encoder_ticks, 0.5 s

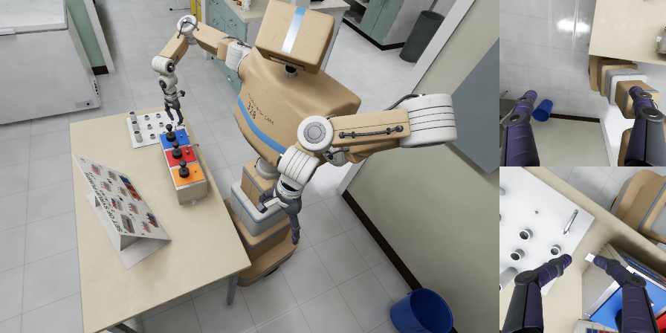R joints 98 82 -126 110 -63 -7 6, 245 -493 137, -2 1 -100, -33 95 2, 30, tips 0 -24 146, 0 23 147. L joints -8 147 25 126 -54 46 -110, 286 332 443, 0 0 -100, 0 -100 0, 126, tips 0 74 146, 0 -74 147. Torso joints 591. Base. Camera 601 535 1093, -42 -47 -78, -82 57 10
3167,2978,612,3294,1326,1969,2122,30,0,-24,146,0,23,147,1957,3715,2334,3485,1439,2576,800,126,0,74,146,0,-74,147,591,0,0,2048

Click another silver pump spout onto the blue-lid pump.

2987,2981,663,3157,1470,1981,1981,30,0,-24,146,0,23,147,1956,3716,2333,3485,1439,2575,799,126,0,75,146,0,-74,147,591,0,0,2048
